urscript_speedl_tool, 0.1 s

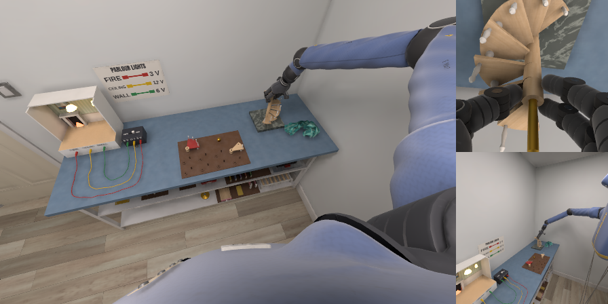R 277 732 943, -16 90 41, -95 -3 -31, 19, tips 0 -22 176, 15 20 178, -15 18 177. Base. Head -14 54. Camera 934, 0 82 58, 100 0 0

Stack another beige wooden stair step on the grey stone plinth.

speedl(in_tool([0.018, 0.002, -0.051, 0.00, 0.00, 0.00]), a=5)
rq_move(179)
set_thumb([0.000, -0.085, -0.002])
set_index([0.000, 0.084, 0.000])
set_middle([0.000, 0.094, -0.002])
set_base([0.000, 0.000, 0.00])
set_head([0.00, 0.00])
